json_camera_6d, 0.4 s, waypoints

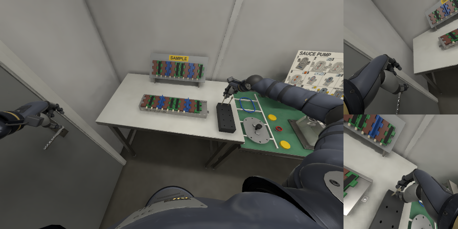R 361 -123 769, -17 58 80, 16 -78 60, 5, tips 15 37 125, 24 56 126, 6 57 126, -10 40 64, -21 39 58. L -451 17 465, -5 39 92, 19 91 -38, 29, tips 15 -17 125, 15 -77 125, 6 -44 74, -10 -40 66, -22 -39 60. Base. Head -11 52. Camera 664, 0 -62 -79
{"right": {"position": [0.361, -0.123, 0.769], "rotation": [-0.973, -0.225, -0.040, 0.157, -0.782, 0.603], "gripper": 0.005, "thumb": [0.015, 0.037, 0.125], "index": [0.024, 0.056, 0.126], "middle": [0.006, 0.057, 0.126], "ring": [-0.010, 0.040, 0.064], "little": [-0.021, 0.039, 0.058]}, "left": {"position": [-0.451, 0.017, 0.465], "rotation": [0.981, -0.152, 0.119, 0.186, 0.907, -0.378], "gripper": 0.029, "thumb": [0.015, -0.017, 0.125], "index": [0.015, -0.077, 0.125], "middle": [0.006, -0.044, 0.074], "ring": [-0.010, -0.040, 0.066], "little": [-0.022, -0.039, 0.060]}, "base": [0.000, 0.000, 0.000], "head": [-0.196, 0.908]}

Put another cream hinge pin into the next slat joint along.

{"right": {"position": [0.361, -0.140, 0.747], "rotation": [-0.973, -0.226, -0.040, 0.157, -0.782, 0.603], "gripper": 0.000, "thumb": [0.016, 0.043, 0.123], "index": [0.023, 0.052, 0.124], "middle": [0.006, 0.055, 0.125], "ring": [-0.010, 0.040, 0.061], "little": [-0.021, 0.039, 0.055]}, "left": {"position": [-0.451, 0.017, 0.465], "rotation": [0.981, -0.152, 0.119, 0.186, 0.907, -0.378], "gripper": 0.028, "thumb": [0.015, -0.017, 0.124], "index": [0.015, -0.077, 0.125], "middle": [0.006, -0.044, 0.074], "ring": [-0.010, -0.040, 0.066], "little": [-0.021, -0.040, 0.059]}, "base": [0.000, 0.000, 0.000], "head": [-0.195, 0.908]}
